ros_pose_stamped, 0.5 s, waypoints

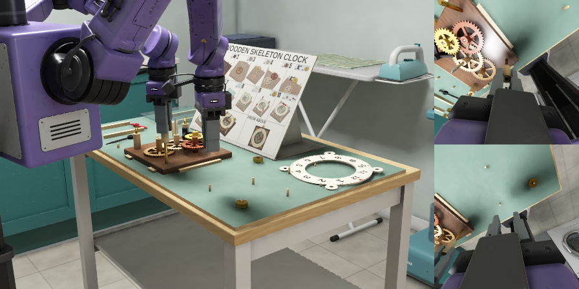R 359 -239 132, 0 0 -100, -56 -83 0, 30. L 403 -32 124, 0 -1 -100, -89 -46 1, 18. Base. Camera -486 -1072 501, 69 66 -30, 69 -73 -2
right_pose: {position: {x: 0.3595, y: -0.2392, z: 0.1321}, orientation: {x: 0.957, y: -0.291, z: 0.002, w: 0.000}}
right_gripper: {position: 0.0298}
left_pose: {position: {x: 0.4034, y: -0.0322, z: 0.1242}, orientation: {x: 0.854, y: -0.520, z: 0.001, w: 0.004}}
left_gripper: {position: 0.0175}
base: {forward: 0.0000, left: 0.0000, turn_left: 0.000}

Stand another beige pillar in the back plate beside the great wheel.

right_pose: {position: {x: 0.3593, y: -0.2391, z: 0.1322}, orientation: {x: 0.957, y: -0.292, z: 0.002, w: 0.000}}
left_pose: {position: {x: 0.4033, y: -0.0325, z: 0.0863}, orientation: {x: 0.854, y: -0.520, z: 0.001, w: 0.004}}
left_gripper: {position: 0.0005}
